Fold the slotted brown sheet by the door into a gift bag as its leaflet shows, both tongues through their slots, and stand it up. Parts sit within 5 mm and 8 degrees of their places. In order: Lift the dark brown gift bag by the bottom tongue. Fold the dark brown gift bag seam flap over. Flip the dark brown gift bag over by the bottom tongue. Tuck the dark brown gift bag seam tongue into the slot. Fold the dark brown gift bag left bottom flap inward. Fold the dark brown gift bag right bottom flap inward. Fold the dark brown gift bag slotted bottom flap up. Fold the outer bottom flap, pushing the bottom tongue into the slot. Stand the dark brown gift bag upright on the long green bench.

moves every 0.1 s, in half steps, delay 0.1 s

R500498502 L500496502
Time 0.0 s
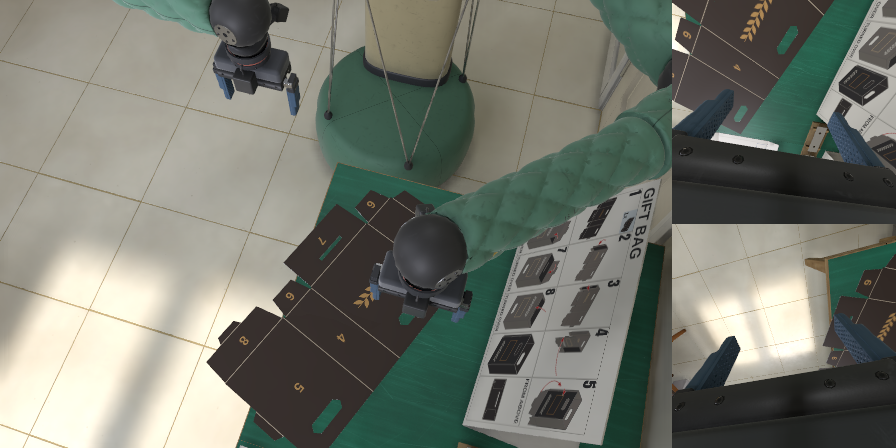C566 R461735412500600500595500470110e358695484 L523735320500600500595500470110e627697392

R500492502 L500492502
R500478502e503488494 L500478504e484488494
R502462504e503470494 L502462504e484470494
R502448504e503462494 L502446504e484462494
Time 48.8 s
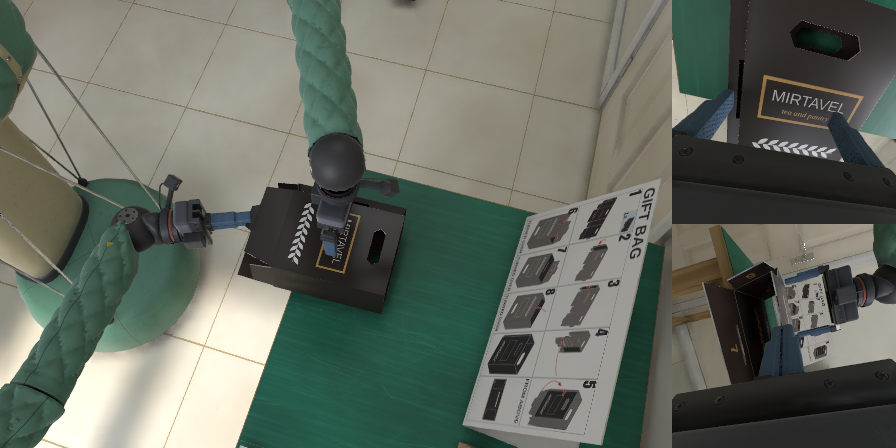C566 R452773375600500509500400498001e357736257 L494770370499600498473498404110e468712495

L498500502
L498504502
L500508502
L500510504
R500498504498500500500 L498514504
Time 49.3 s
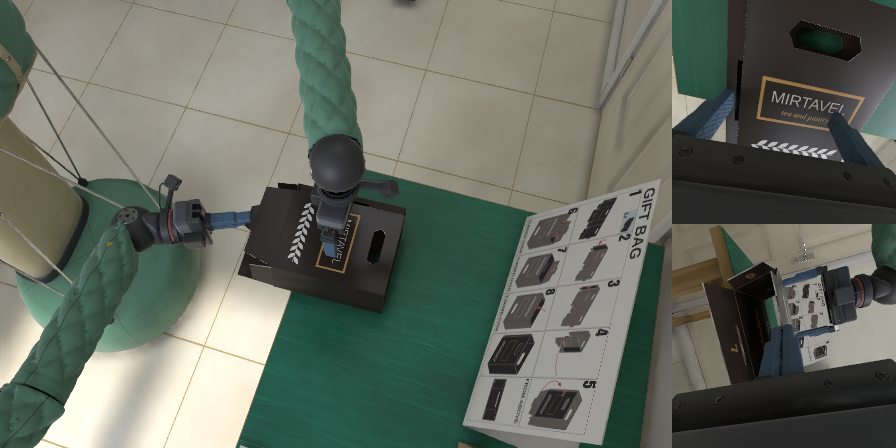C566 R452773375600500509500400498001e357736257 L494771370499600498473498404110e468713495

L498514504
L498510502
L498512502
R498498500 L498512500
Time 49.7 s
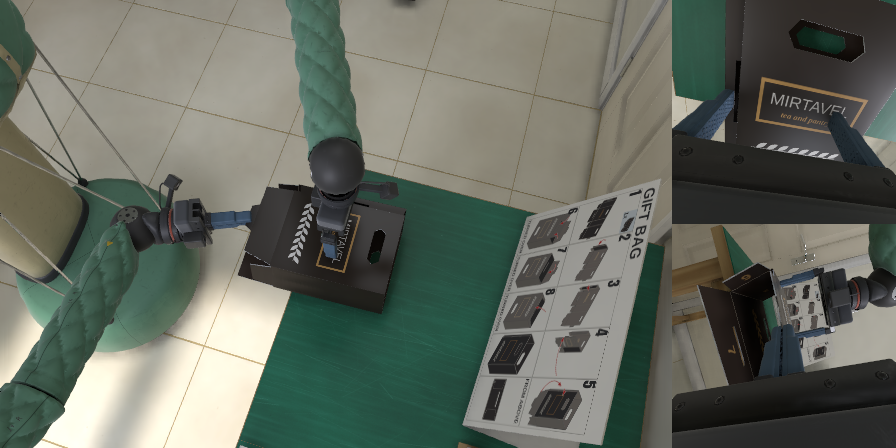C566 R452773375600500509500400500001e357736257 L494773370499600498473498404110e468714495

R498498496 L498512498
R497496494 L497512494
R495496491 L495512489
R495496489 L493512489
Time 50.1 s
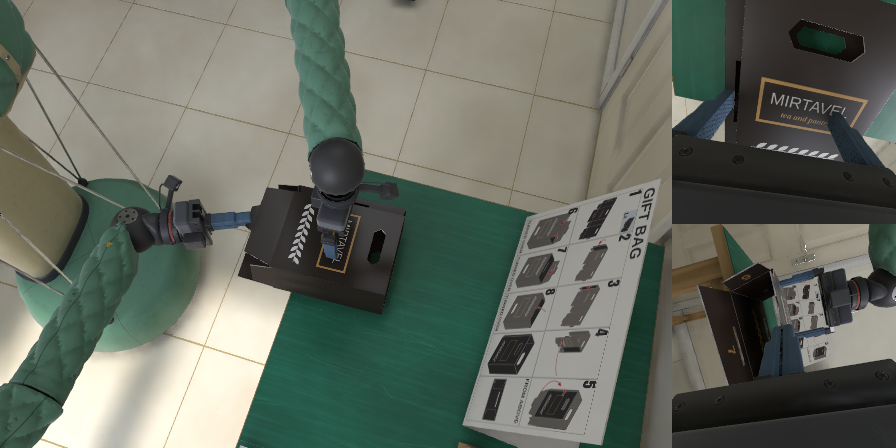C566 R452773374600500509500400500001e357735257 L494773370499600498473498404110e468714494

R495496489 L493510489
R495496491 L493510489
R495496493 L495510491
L495510493
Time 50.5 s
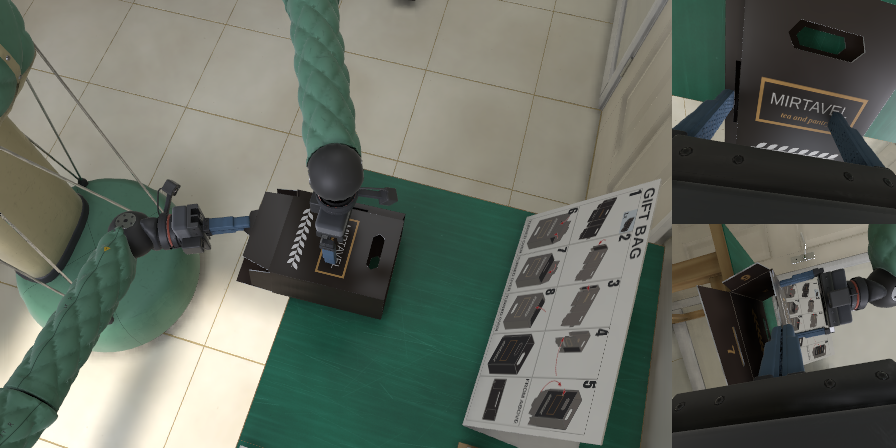C566 R452773372600500509500400500001e355734255 L493773367499600498473498404110e468714492

R496496498
hold
L496510500
hold
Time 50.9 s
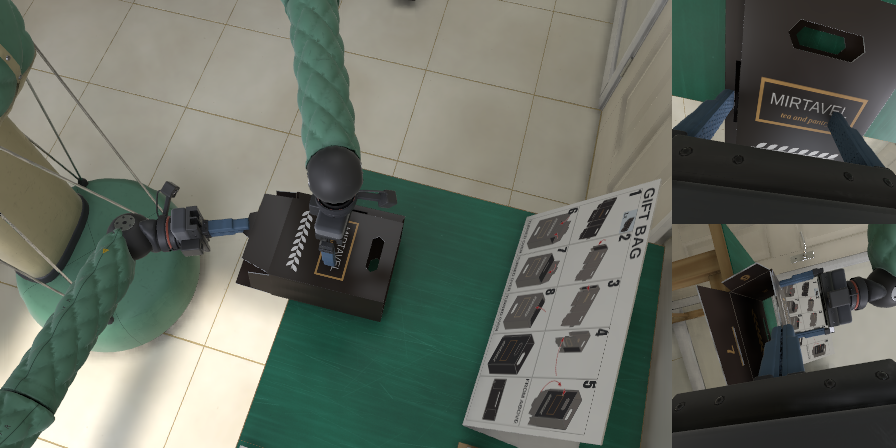C566 R451772371600500509500400500001e354734254 L493773366499600498473498404110e468714491

hold
L496508500496500500500
L496508500494500501500
L496506500492500503500
R498496504502502498500 L496504502488500503500
R498496504504502496500 L496502502486500503500
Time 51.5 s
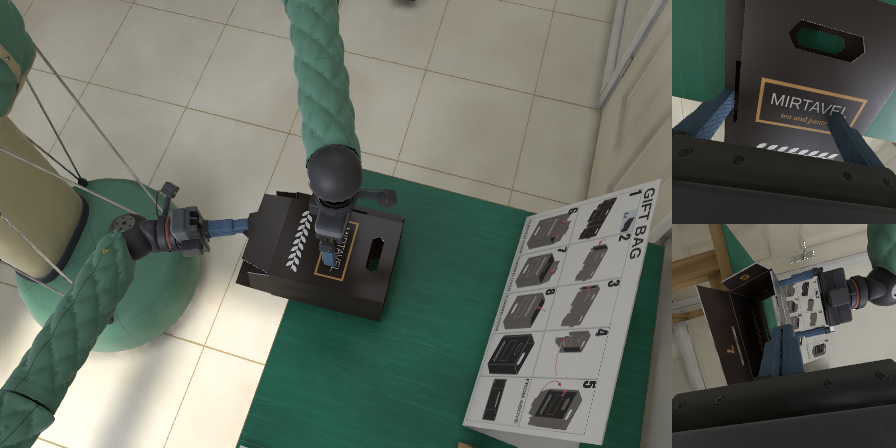C566 R451772371600500509500400499001e354734254 L493773366499600496473496404110e468715492

R498496504506500497500 L496504502488500503500
R498494502506500499500 L496506500492500503500
R498494502504500498500
R498496502504500498500 L496506498
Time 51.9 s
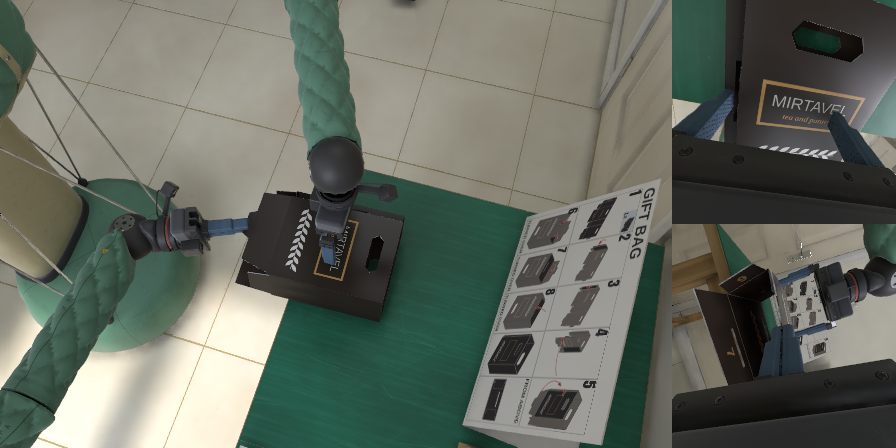C566 R451772371600498509499400496001e353735255 L493773366498600492473492404110e467716494

R498496502
hold
hold
hold
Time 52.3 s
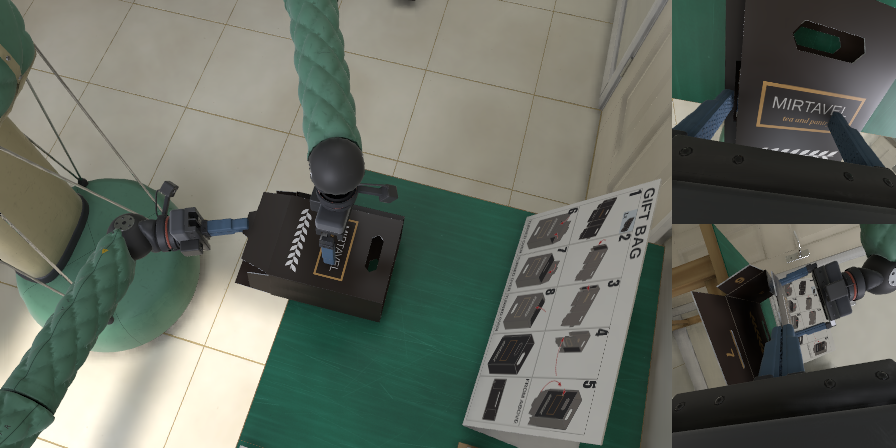C566 R451772371600498509498400494001e353735255 L493773366498600492473492404110e467716494

R500496502502500498500
R500494502504500498500
R498494502504500498500
R498494502504500498500 L496504500
L496498500
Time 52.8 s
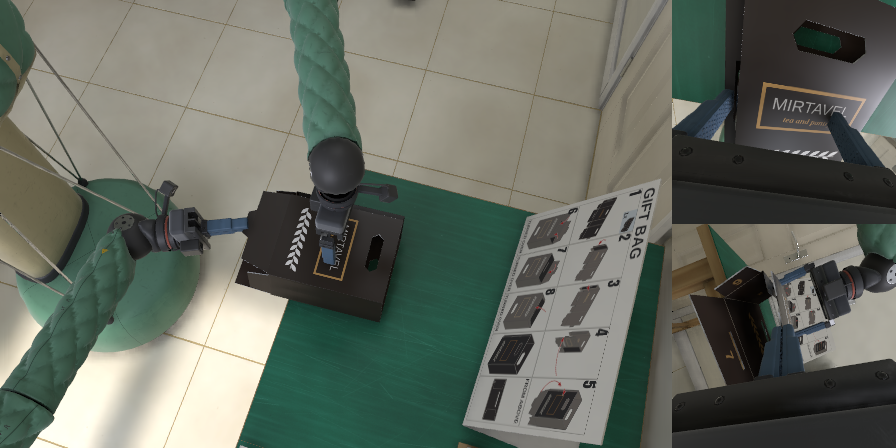C566 R451771371600496508497400491001e353735255 L493773366498600492473492404110e467716494

L496488500494500501460
R498496502 L491470505496500502460
R498494500502500498500 L487454513500500498460e505480507
R498494500504500498500 L475442526505500492460e509468513
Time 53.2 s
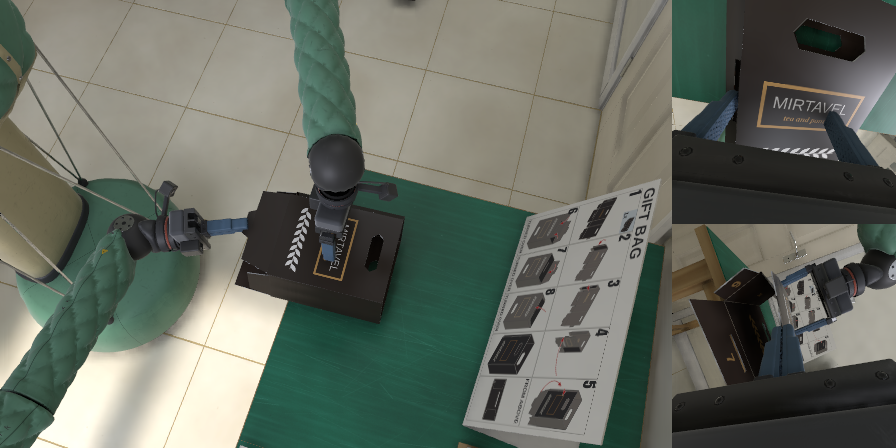C566 R451771371600496508497401490001e352736255 L492770366497600491473490404090e467715495

R498494498504500498500 L462444537505502486460e505470527
R498494496504500498500 L451458547497506470473
R498494498 L444476557489510453500
R496496498502498500500 L439490566480514442500
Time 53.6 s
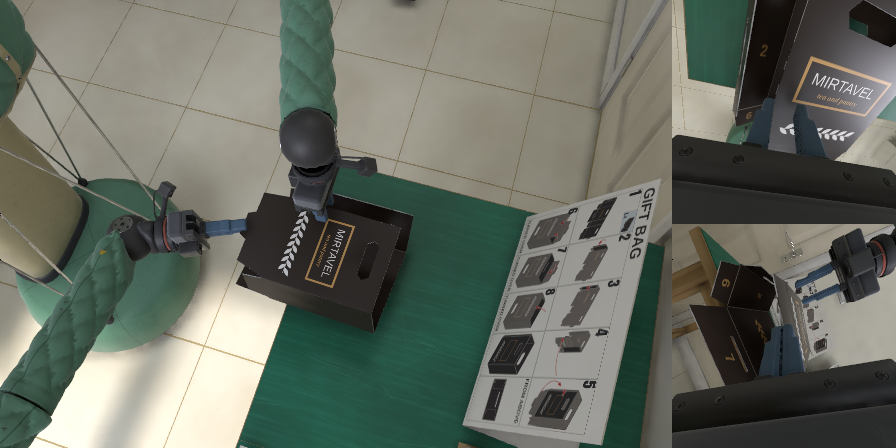C566 R451770370600494508496401486001e351735255 L486760373510599492470495405024e468708504

L437496566474518435500
R498496500502500498500 L438498562474518435500e462516601
L438496556474516437500e461516591
L447506545469512445500
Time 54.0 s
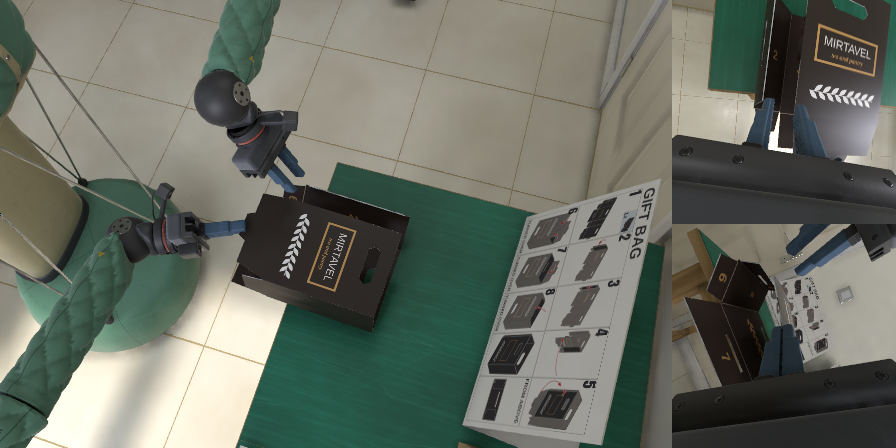C566 R451769369599494508495401485001e350735254 L473758387550582473457496410024e461710526

L457520532464506452500
L468536521460502458500
L479550510453500463500
L486560503449498471500
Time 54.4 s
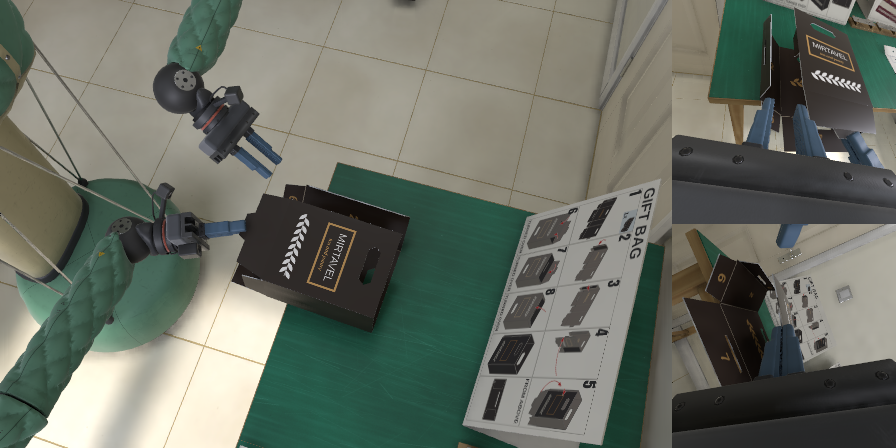C566 R451769369599494508495401484001e350735254 L463762394573549453450491414024e449722542

L488568499444498472500e426598519
L488568499446498473500e431592505
L490552499460498478500e450568495
L494534501473498485500
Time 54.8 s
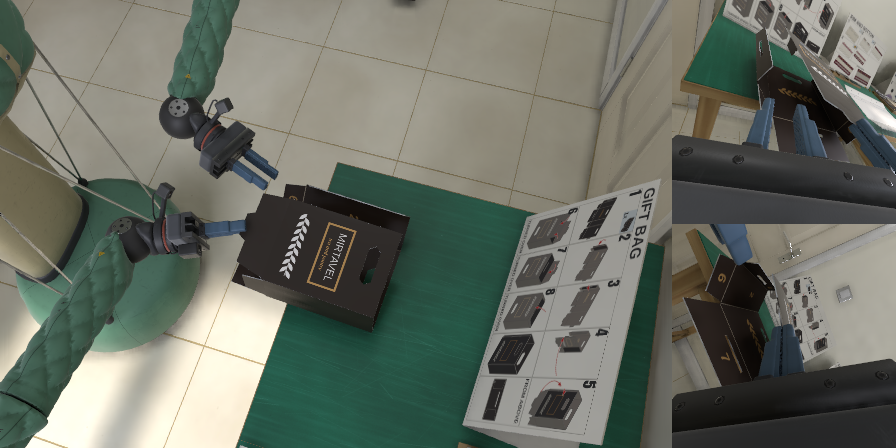C566 R451769369599494508495401484001e350735254 L460775394580512442447469421024e434741547

L496516500485498492500
hold
L500500502500500500500
hold
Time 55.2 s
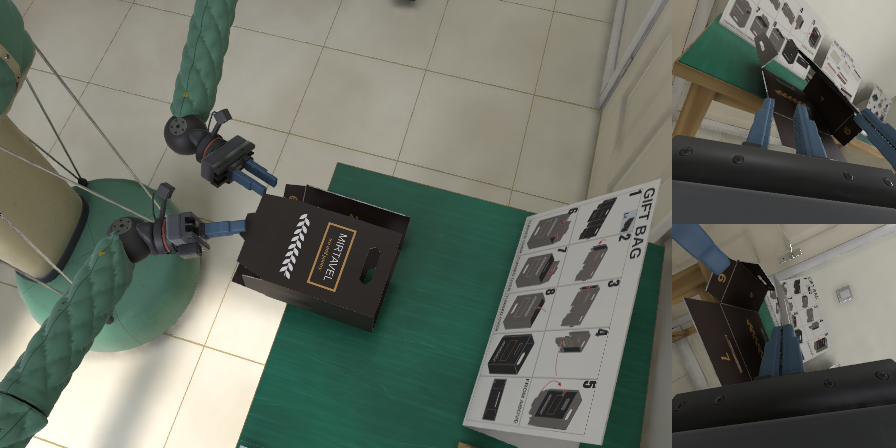C566 R451769369599494508495401484001e350735254 L459780394581499442446462425024e429748546

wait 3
R498498500
hold
hold
L500498500498500502500
L506502503485498509500
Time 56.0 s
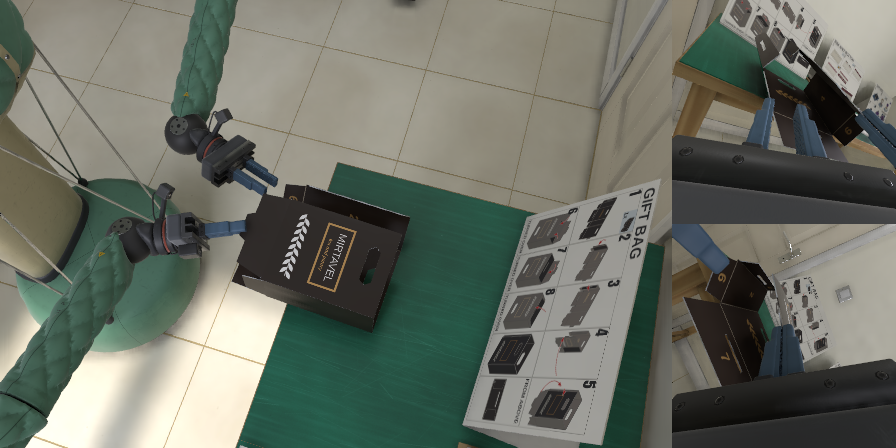C566 R451769369599494508495401484001e350735254 L460780394581500442446462425024e429748547

L514506503472494519500
L526508501463488525500
L535506495461482524500e491532471
L543504488475480514500e502530458
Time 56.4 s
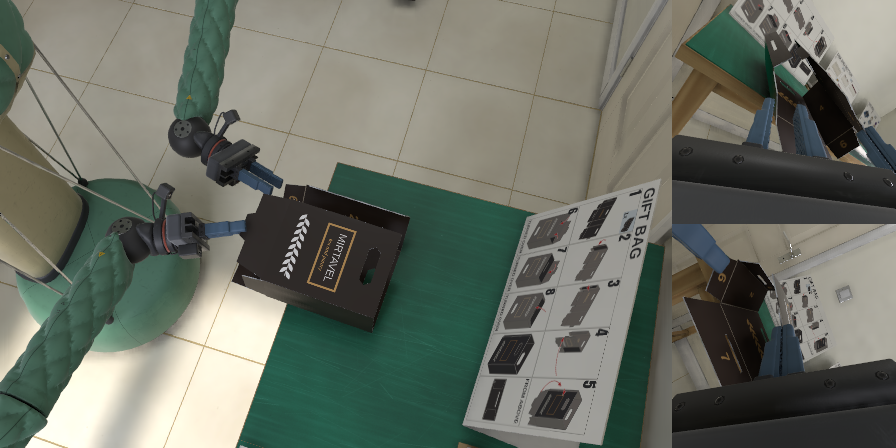C566 R451769369599494508495401484001e350735254 L463782394584500446455444431024e426751546

L548500483491478505500
L548498481500478502500
L542496484500482500500
L531498489500488500500
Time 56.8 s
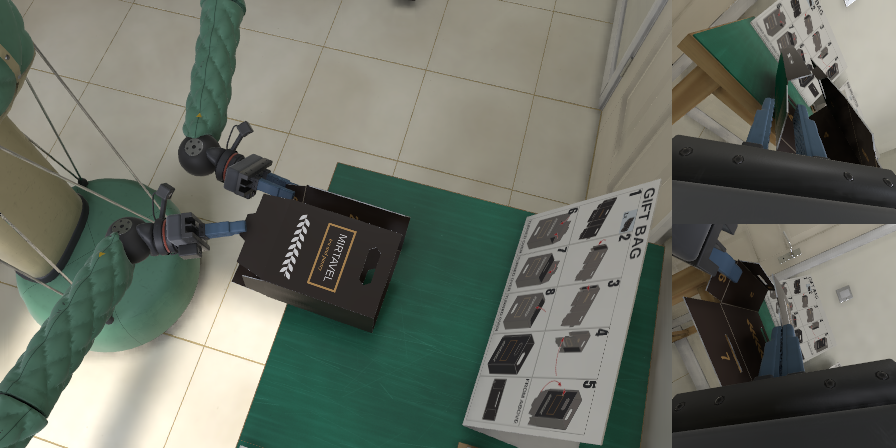C566 R451770369599494508495401484001e350735254 L473783391591500459470433432024e427757537

L521496492500492500476
L510496497
hold
hold
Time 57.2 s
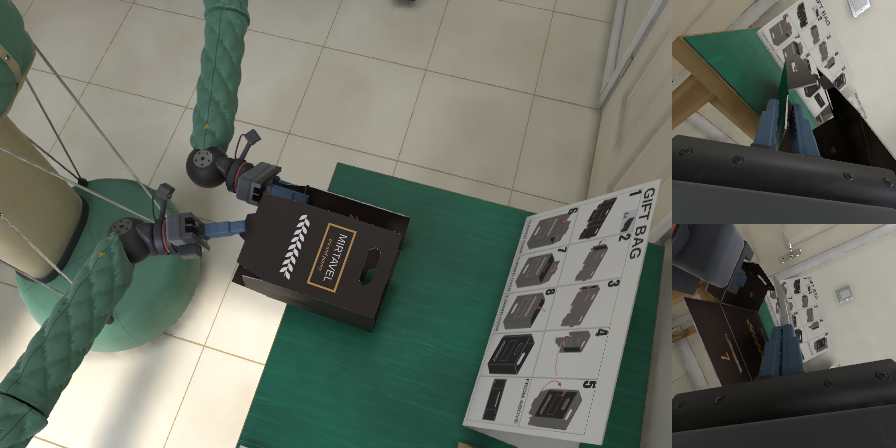C566 R451770369599494508495401484001e350735254 L479783389594500465474433430003e428759532

R498496502
R498492500504500498500 L498494500508500497500
R496488498508500497500e502496498 L496490496517500494500e517488490
R496486496510500497500 L495486489529500489500e526484484
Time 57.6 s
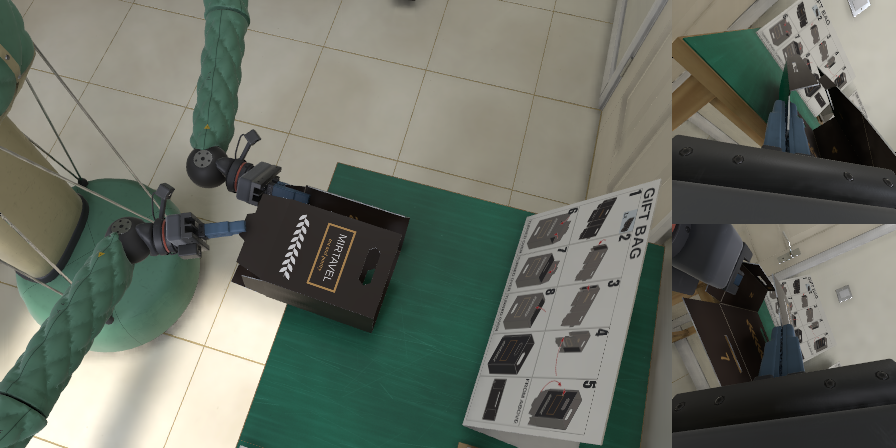C566 R451769369599493508495402483001e350735254 L479782389594500465474435428001e428759531

R496486496511500495500 L493484485542500484500e528482479
R496490496508500497500 L492484483548500483500e531482475
R496494498 L490486481550500481500e531482473
L490490481548500481500e529484471
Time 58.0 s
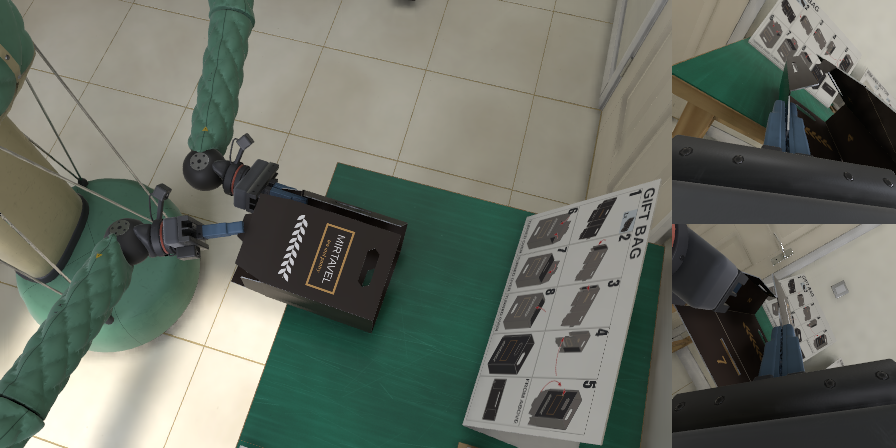C566 R450767367599490507492403476001e349734253 L478780386594500465468461414001e434755528

R500498500 L492494483546500482500e527484472
R500502502496500502500 L493496487535500487500e520488478
R500504502492500503500 L495496491521500492500e514492483
R500504504488500503500 L496496498511500495500
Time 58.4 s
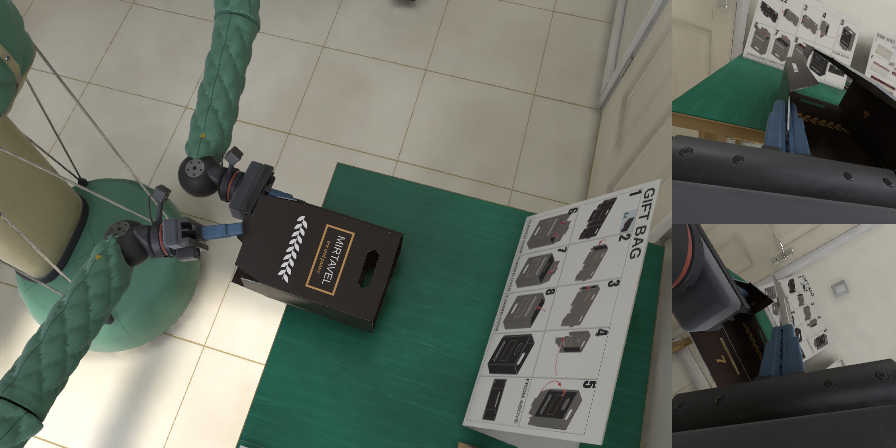C566 R450767367599491508493403476001e349734253 L476779382594500465465495406001e439752523

R498504504490500503500
R498502504494500503500
hold
hold
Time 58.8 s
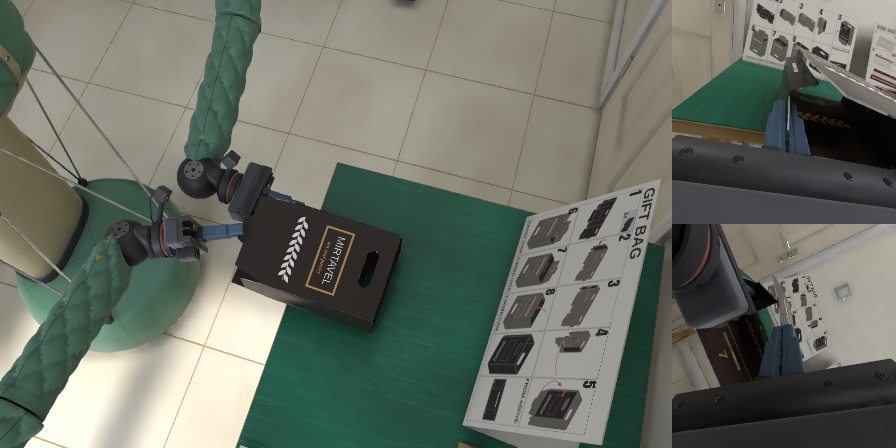C566 R450769367599493508495402483001e349733253 L476779381594500465465500406001e440752522

R500500502498500500500
R500502502494500501500
R500504502492500503500
R500504502490500503500
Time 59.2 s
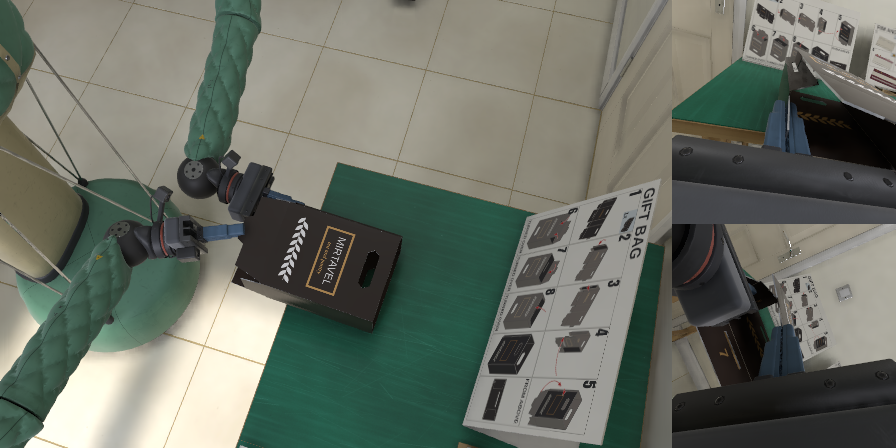C566 R450769367599494508496401485001e350733253 L476779381594500465465500406001e440752522

R498506502490500503500
R498506502489500505500
R500506504487500505500
R500506504488500503500
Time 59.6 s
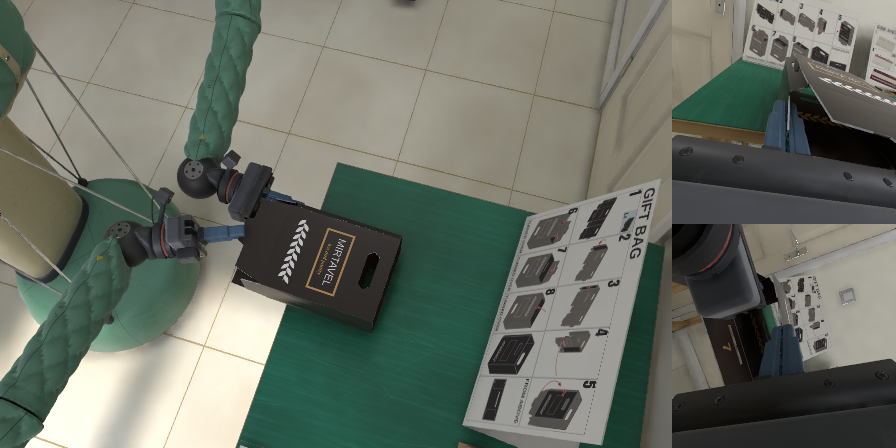C566 R450771367600498509498400492001e350732252 L476779381594500465465500406001e440752522

R500508502490500503500
R498508502491500505500
R498508502494500503500
R500508502494500501500
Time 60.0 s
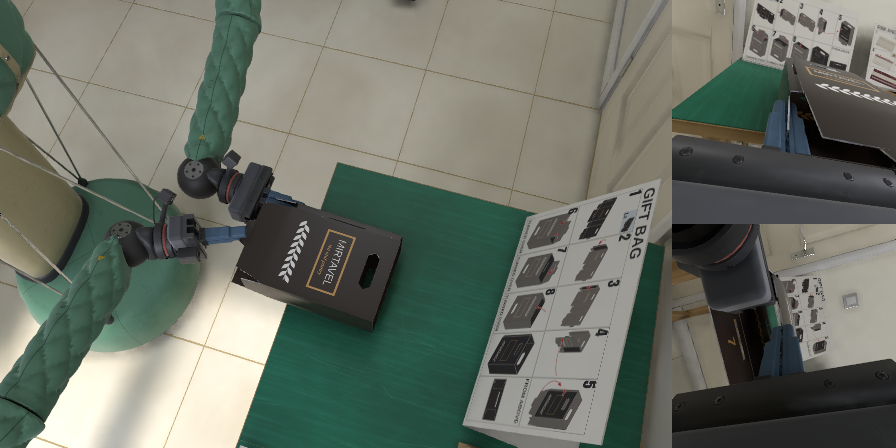C566 R450773367600501509501400499001e351732252 L476779381594500465465500406001e440752522

R500508500
R500504500496502502500
R498502502
hold
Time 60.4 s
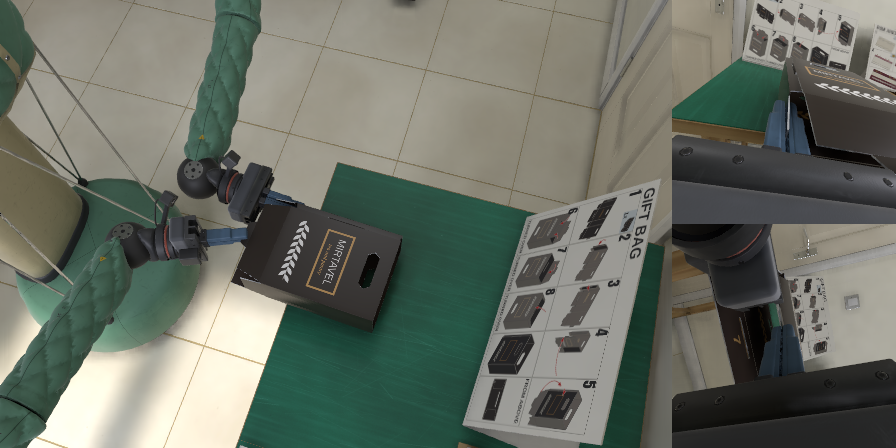C566 R450775367600502509501400502001e351732253 L476779381594500465465499406001e440752522

R498498502498500502500
R498498500
hold
L500498502502500500500
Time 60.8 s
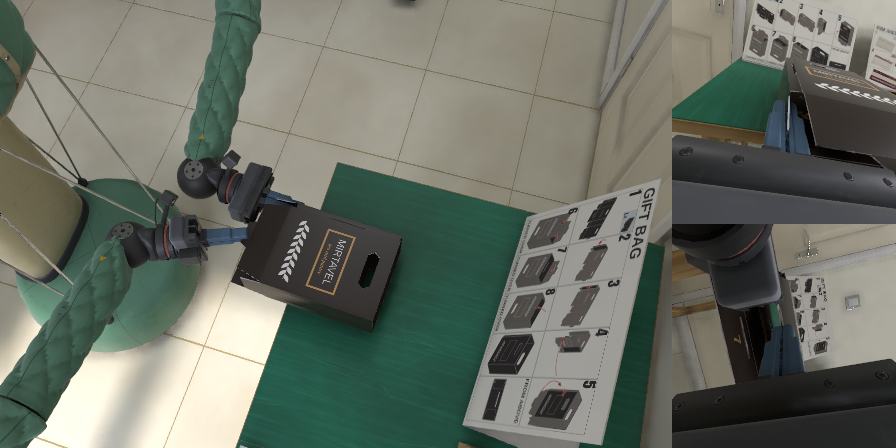C566 R450775367600502509502400502001e351732253 L476779381594500465465499406001e440752522

R498496502
R498494502500502500500 L500500502
R496492502
R496490502500500498500 L498502502502500498500
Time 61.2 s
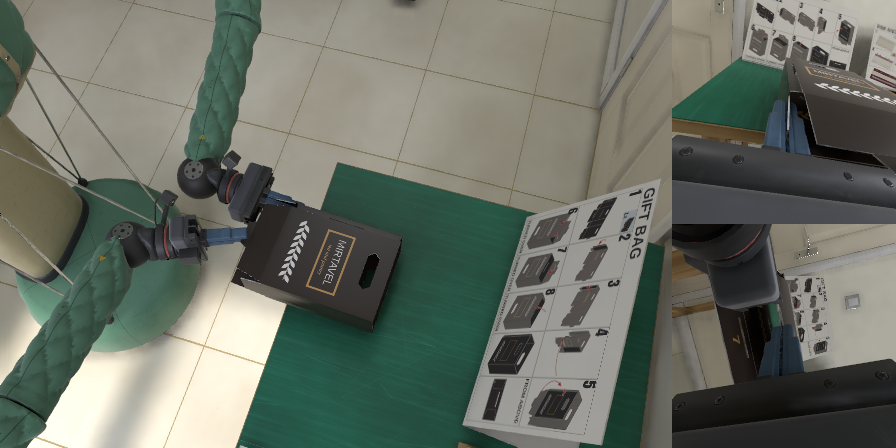C566 R450774367600502509502400501001e351732253 L476779381594500465465500406001e440752522

R496490502500500498500
R498492502 L498498502502500500523
R498494502500500500500
hold
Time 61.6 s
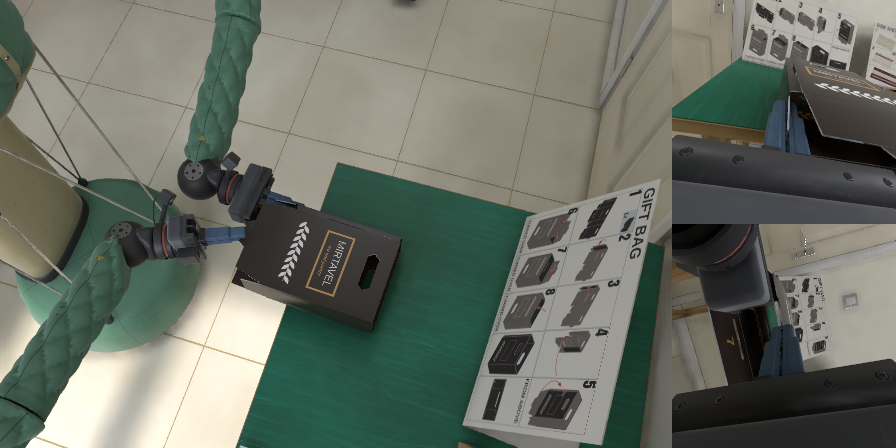C566 R450773367600501509501400500001e351732252 L476780381594500465465501406006e440752522

hold
hold
L491498505500504500500
L483498508500508500500
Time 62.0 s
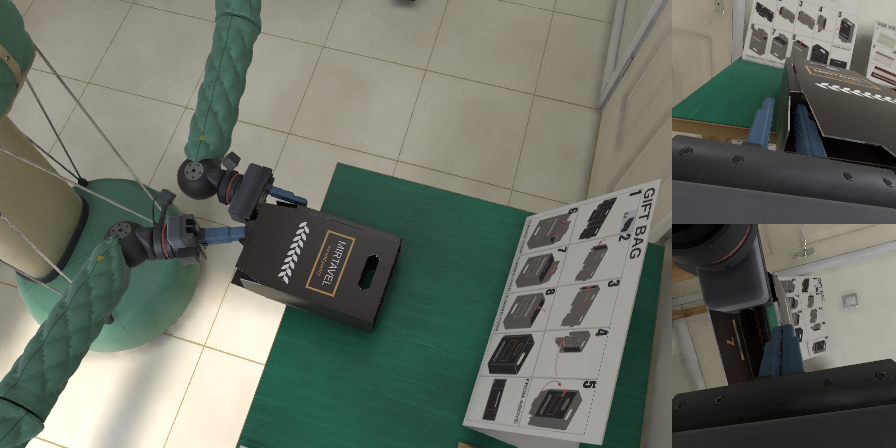C566 R450773367600501509501400500001e350732252 L476780381594500465465501406024e440752522

L468496515500516500500
L456494520500524500500
L449490527502530504500
L451484529507532513500
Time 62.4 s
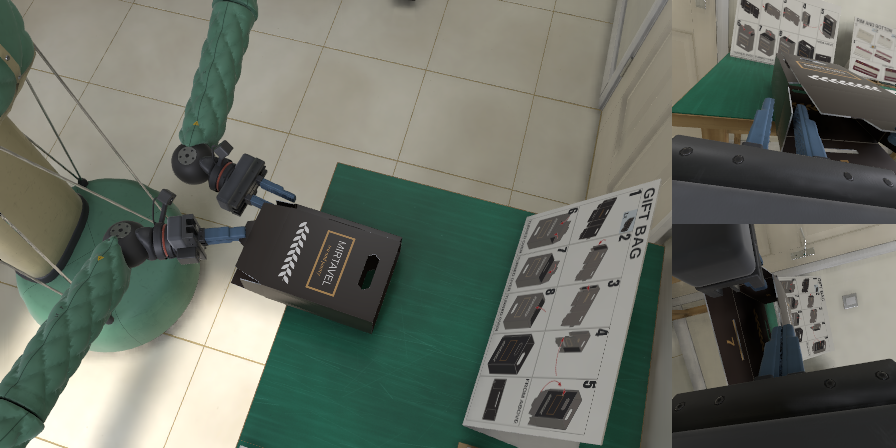C566 R450773367600501509501400500001e351732252 L468779384588501452452501412024e439749529

L467464525516522526500e502450562
L484448517524512539500e516444540
L500442504530504545500
L508448497532498547500
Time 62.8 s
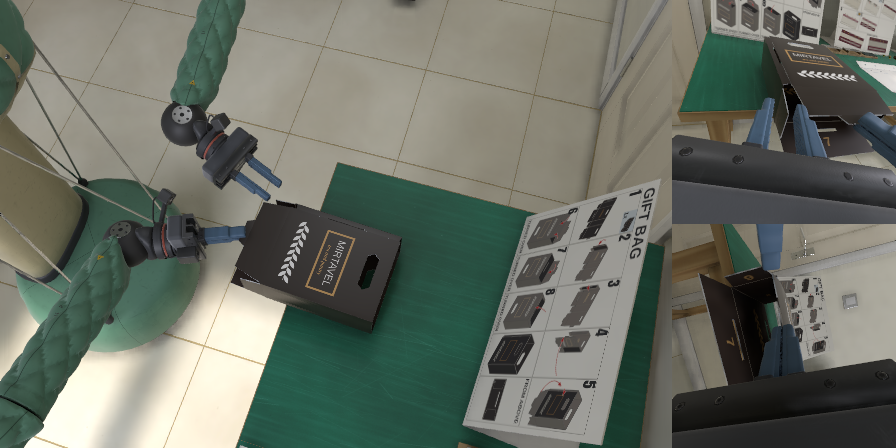C566 R450773367600501509501400500001e350732252 L463772389578526443441500420024e440738541

L513450493534494547540
L522464482531492549540
L533478469531490551540e557452427
L540490458531488555540e553464411
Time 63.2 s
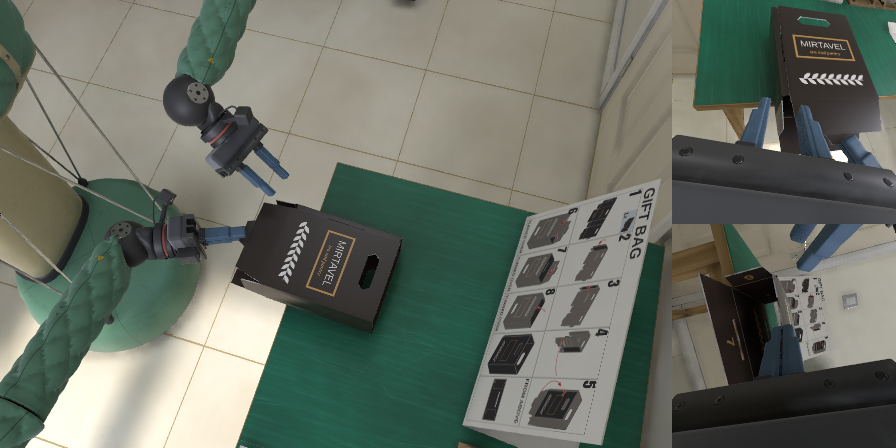C566 R450773367600501509501400500001e351732252 L467763386564564457445498417042e452723535

L547500446530486559540e553466393
L557502435532482563540e551472372
L559506431534482566540e541482363
L557508431532484565523e532486358
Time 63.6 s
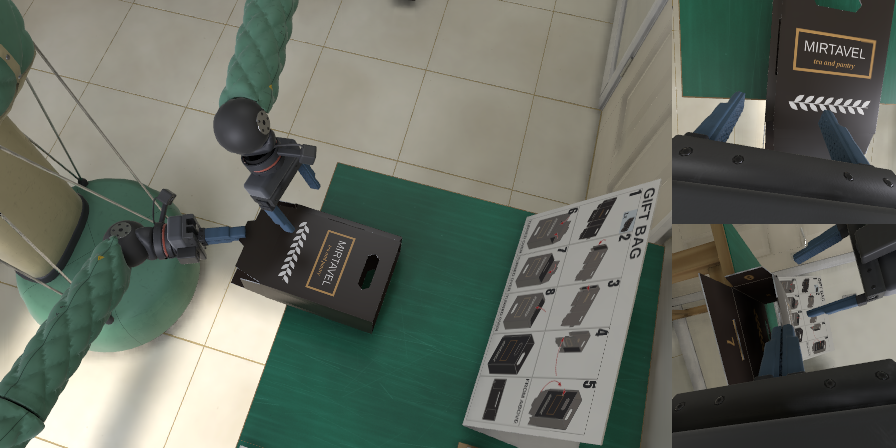C566 R450773367600501509501400500001e350732252 L479764373532593481456496410098e463716513

Re512494501 L548514438525486553500
L539520452515490534500
L527522470507496515500
L515518485
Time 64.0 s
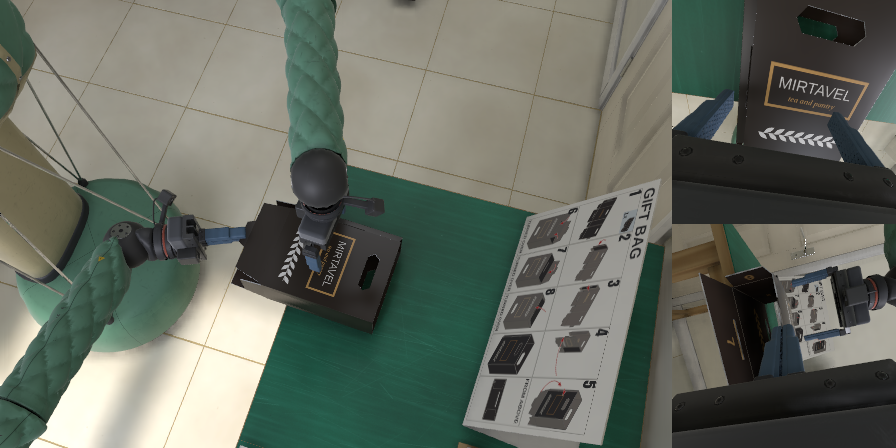C566 R450773367600501509501400500001e352731252 L489768360499600498465498406110e468714488

L504510496500500500500
L502502500
hold
hold
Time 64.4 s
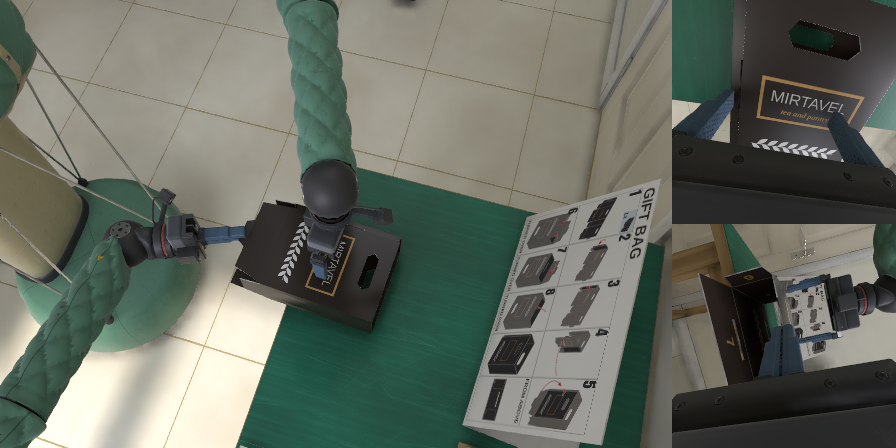C566 R450773367600501509501400500001e351732252 L491770359498600498465498406110e468715484

hold
hold
hold
R500498504
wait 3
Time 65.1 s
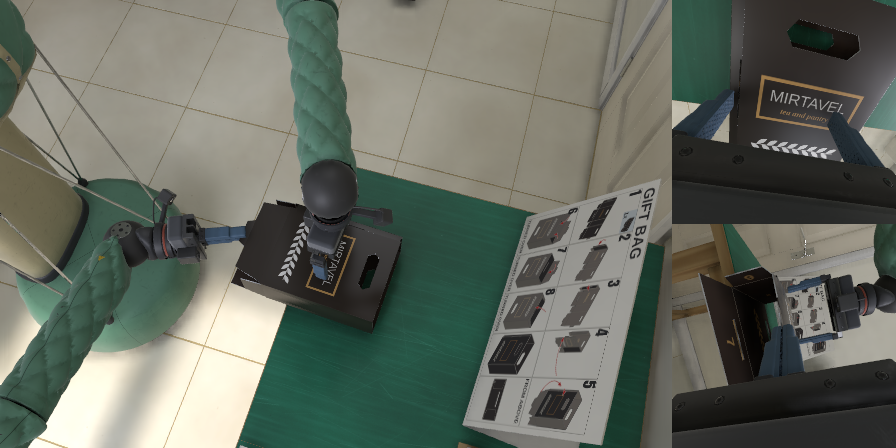C566 R450773367600501509501400500001e352732252 L491770359499600498465498406110e468715484

L498502502
L498506502
L498512504
L498514504500498498500
L500514504
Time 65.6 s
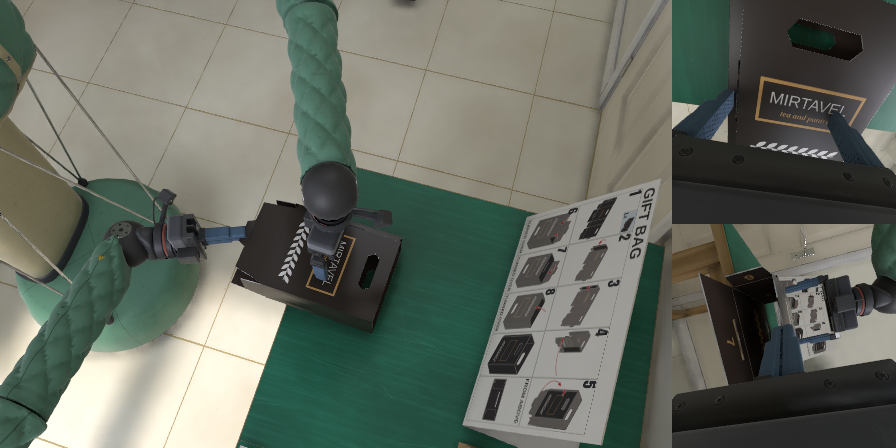C566 R450773367600501509501400500001e352732252 L491772359499600498465498406110e468716484

L500514504
L500516504
hold
hold
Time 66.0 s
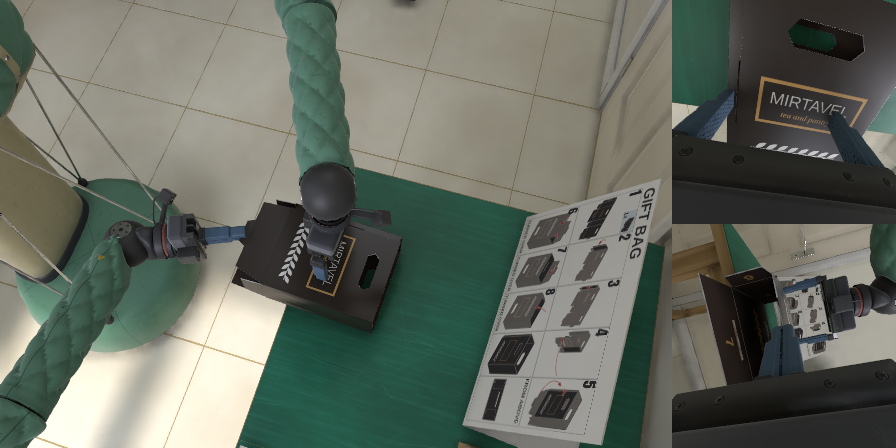C566 R450773367600500509500400500001e352732252 L491773359500600498465498406109e467716484

hold
R498494502497500492500
R498490502494500481500
R500486502489500471500
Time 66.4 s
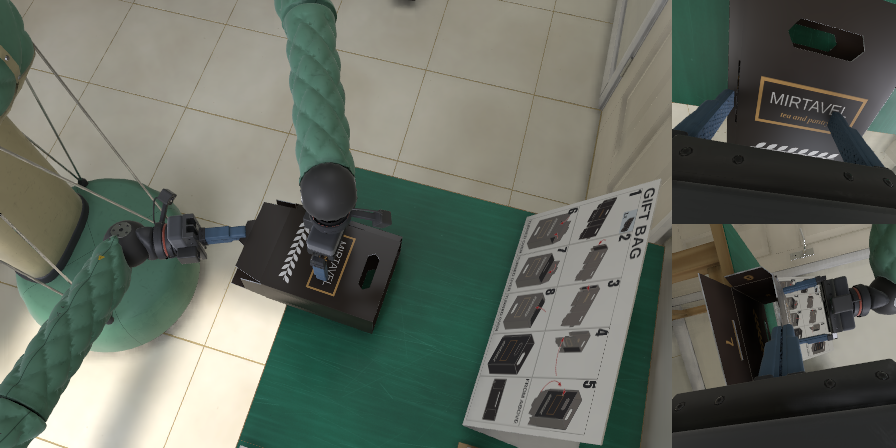C566 R450773367600498509498400501001e352732253 L491773359500600499465499406109e467716484

R500482502486500462500
R502480502486500458500
R504482500484500458500e520514518
R506482501484500458500e526510519
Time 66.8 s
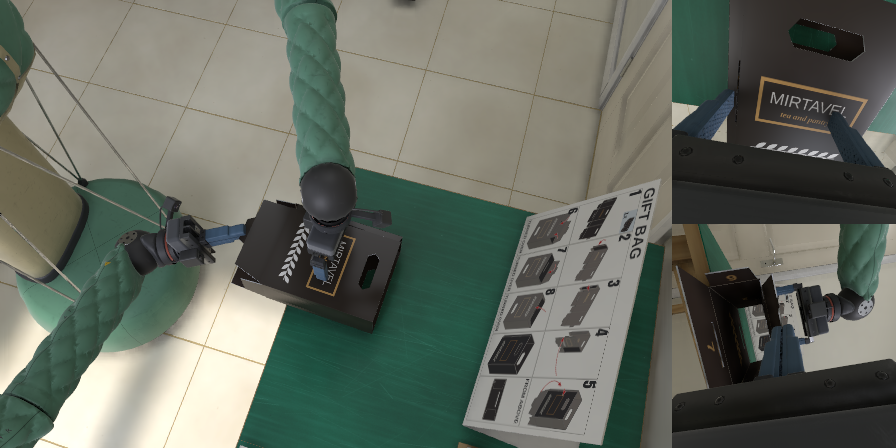C566 R450770367596474510473404510001e352736255 L491773359499600499465499406109e467716484

R508480501486500458500e526510519
R510482499486500458500e528510521
R510482499486500458500e530508519
R510486499489502467500
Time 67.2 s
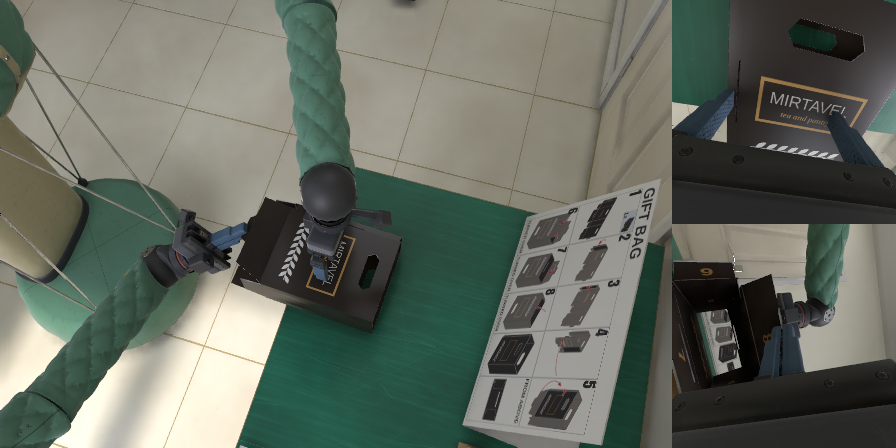C566 R452767367584447515445419520001e357738258 L491773359499600499465499406109e467716484

R508488499492502477500
R504492500495500487500
R502494502500500498500
R496500504503500510500
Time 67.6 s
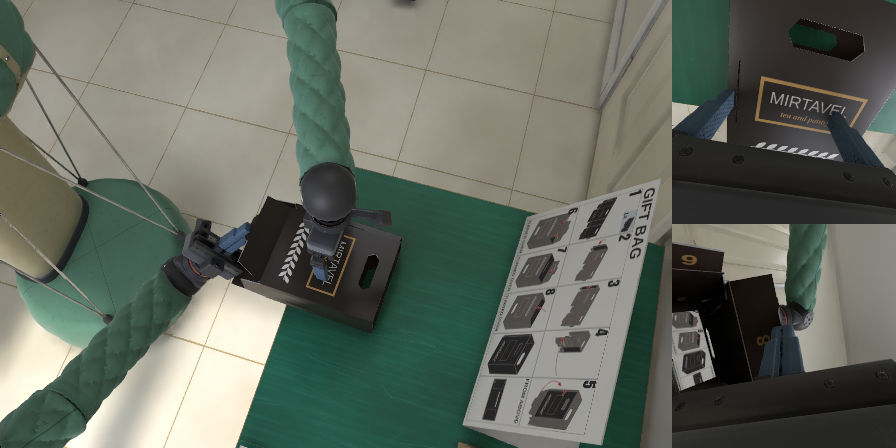C566 R453765366573434519431432525001e360739261 L491773359499600499465499406109e467716484

R491504505508500521500
R487512507513500533500e483498490 L498514502
R485516507514500542500e481494488
R487516507512500537500e483494488
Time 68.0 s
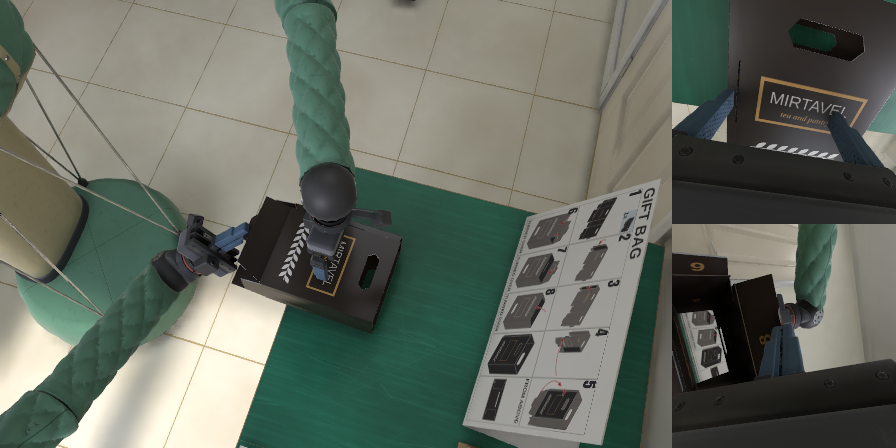C566 R452767367582445515443421521001e357739259 L491773359500600499465499406109e467716484

R491512505509500527515
R494506503505500513500
hold
hold
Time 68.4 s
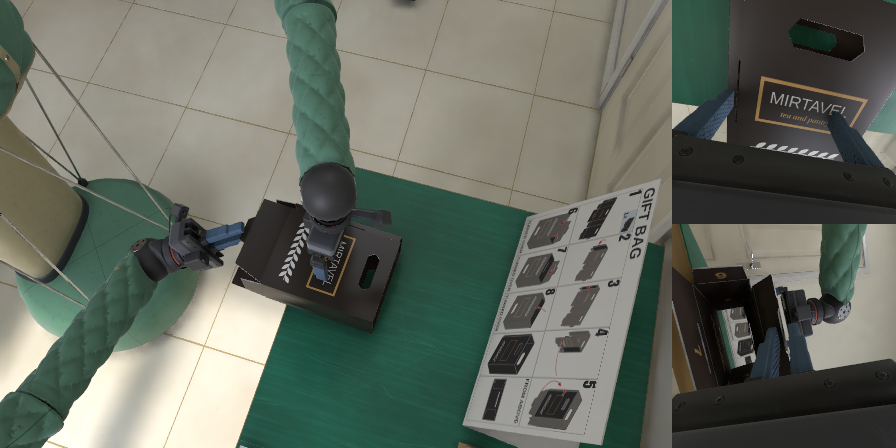C566 R451770367592462511461409515016e354738257 L491773359500600499465499406109e467716484

hold
R494500501
R490500501500500502494
R486500503503502510500
